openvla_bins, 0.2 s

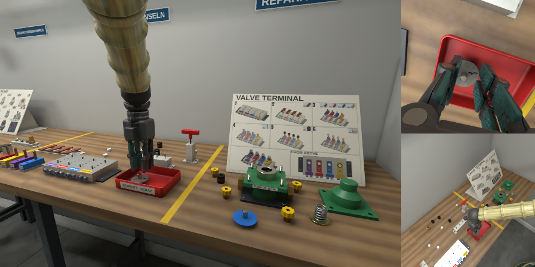R -188 98 641, 0 97 26, 94 9 -32, 30. Base. Camera 321, -1 -96 -26

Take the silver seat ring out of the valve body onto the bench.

150 108 117 128 128 128 83 128 128 128
